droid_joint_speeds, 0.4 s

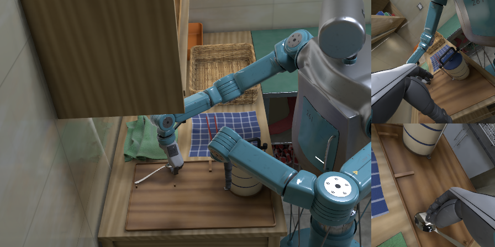R joints 54 26 -39 61 56 -90 -77, 535 -279 33, 3 -42 -91, -7 90 -42, 0, tips 16 40 124, 22 51 125, 5 52 125. L joints 96 30 -84 91 114 -68 -42, 460 37 273, 0 0 -100, 17 98 0, 96, tips 15 12 123, 21 -104 125, 4 -106 125. Torso joints 335. Base. Camera 805 916 1221, -21 -75 -63, -94 32 -7

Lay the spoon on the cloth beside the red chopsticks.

[0.01, 0.05, 0.02, 0.14, 0.03, -0.10, 0.07, 1.00, 0.000, 0.000, 0.000, 0.000, 0.000, 0.000, 0.000, 0.000, 0.000, 0.00, 0.00, 0.00, 0.00, 0.00, 0.00, 0.00, 0.00, 0.000, 0.000, 0.000, 0.000, 0.000, 0.000, 0.000, 0.000, 0.000, 0.000, 0.000, 0.000, 0.000]
